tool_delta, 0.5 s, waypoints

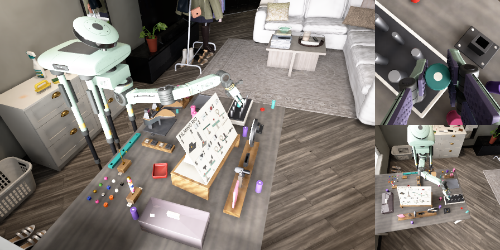R 299 881 1345, 52 84 16, 29 0 -96, 23. Base. Camera 1063, -4 62 78, 100 6 0

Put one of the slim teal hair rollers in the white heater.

R481500556500500500492 B500500500
